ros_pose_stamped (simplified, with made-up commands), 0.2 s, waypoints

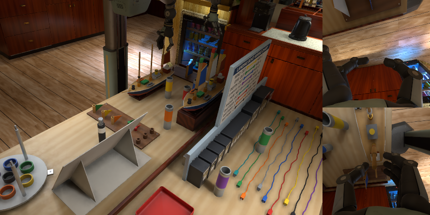R 424 -123 1093, -5 -5 -100, -99 15 4, 34, tips 0 -27 145, 23 25 147, 0 25 147, -23 25 147. L 582 293 1141, 0 0 -100, -91 43 0, 32, tips 0 26 129, 23 -103 129, 0 -24 131, -23 -103 129. Base. Camera 1202 -1549 1726, -39 72 -57, 85 52 7
right_pose: {position: {x: 0.4241, y: -0.1229, z: 1.0933}, orientation: {x: 0.651, y: -0.758, z: 0.002, w: 0.036}}
right_gripper: {position: 0.0340}
right_thumb: {thumb_x: 0.0000, thumb_y: -0.0268, thumb_z: 0.1448}
right_index: {index_x: 0.0230, index_y: 0.0247, index_z: 0.1467}
right_middle: {middle_x: 0.0000, middle_y: 0.0249, middle_z: 0.1466}
right_ring: {ring_x: -0.0230, ring_y: 0.0247, ring_z: 0.1468}
left_pose: {position: {x: 0.5817, y: 0.2929, z: 1.1413}, orientation: {x: 0.536, y: -0.844, z: 0.002, w: 0.002}}
left_gripper: {position: 0.0318}
left_thumb: {thumb_x: 0.0000, thumb_y: 0.0256, thumb_z: 0.1292}
left_index: {index_x: 0.0230, index_y: -0.1026, index_z: 0.1289}
left_middle: {middle_x: 0.0000, middle_y: -0.0239, middle_z: 0.1307}
left_ring: {ring_x: -0.0230, ring_y: -0.1026, ring_z: 0.1292}
base: {forward: 0.0000, left: 0.0000, turn_left: 0.000}

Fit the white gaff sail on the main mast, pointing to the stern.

right_pose: {position: {x: 0.4391, y: -0.1255, z: 1.1357}, orientation: {x: 0.651, y: -0.758, z: 0.002, w: 0.037}}
right_gripper: {position: 0.0346}
right_thumb: {thumb_x: 0.0000, thumb_y: -0.0277, thumb_z: 0.1446}
right_index: {index_x: 0.0230, index_y: 0.0248, index_z: 0.1466}
right_middle: {middle_x: 0.0000, middle_y: 0.0247, middle_z: 0.1464}
right_ring: {ring_x: -0.0230, ring_y: 0.0248, ring_z: 0.1470}
left_pose: {position: {x: 0.5817, y: 0.2931, z: 1.1413}, orientation: {x: 0.535, y: -0.845, z: 0.001, w: -0.002}}
left_gripper: {position: 0.0316}
left_thumb: {thumb_x: 0.0000, thumb_y: 0.0259, thumb_z: 0.1295}
left_middle: {middle_x: 0.0000, middle_y: -0.0238, middle_z: 0.1305}
left_ring: {ring_x: -0.0230, ring_y: -0.1027, ring_z: 0.1294}
base: {forward: -0.0003, left: 0.0002, turn_left: 0.000}
